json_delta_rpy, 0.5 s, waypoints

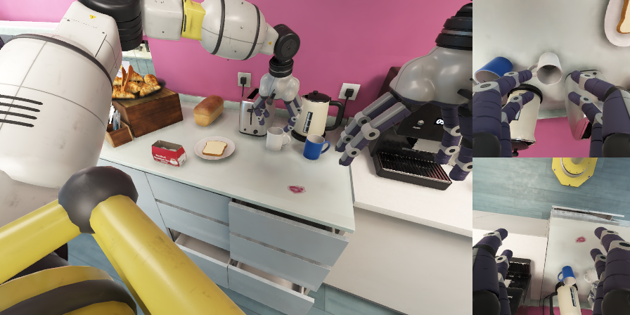R 675 0 1177, 0 0 -100, -46 89 0, 202, tips 29 -117 235, 29 116 235, -29 116 235, -29 -116 235. L 883 438 1052, 27 9 -96, -21 98 4, 91, tips 29 58 234, 29 -58 235, -29 -58 235, -29 58 235. Camera 137 55 1469, 61 51 -61, 64 -77 0

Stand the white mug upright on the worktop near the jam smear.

{"right": {"position": {"x": 0.0, "y": 0.1, "z": 0.0}}, "left": {"position": {"x": 5.7, "y": -0.9, "z": -62.7}, "rotation": {"roll": -2.1, "pitch": -2.0, "yaw": 9.9}, "thumb": {"thumb_x": 0.0, "thumb_y": -0.3, "thumb_z": 0.5}, "index": {"index_x": 0.0, "index_y": 1.0, "index_z": 0.0}, "middle": {"middle_x": 0.0, "middle_y": 1.0, "middle_z": 0.0}, "ring": {"ring_x": 0.0, "ring_y": -1.0, "ring_z": 0.0}}}
